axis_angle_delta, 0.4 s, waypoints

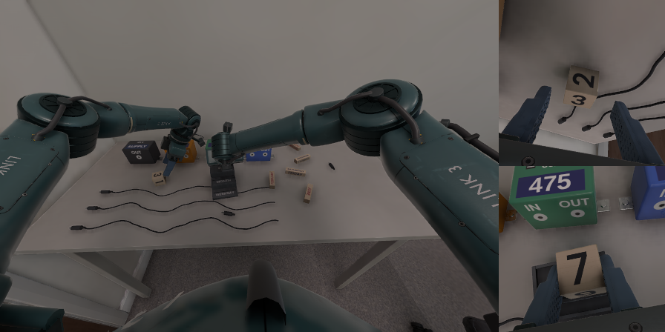R 583 124 83, 64 16 -75, 25 -97 0, 38. L 557 343 68, -24 52 -82, -90 -43 0, 63. Base. Camera 113 5 477, 75 5 -66, 7 -100 0

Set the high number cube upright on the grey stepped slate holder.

right position: 0.3 -0.3 -0.7; rotation: 0.32 -0.95 0.01 2.0; gripper: 2.6
left position: 0.0 0.0 0.1
base: 0.0 0.0 0.0
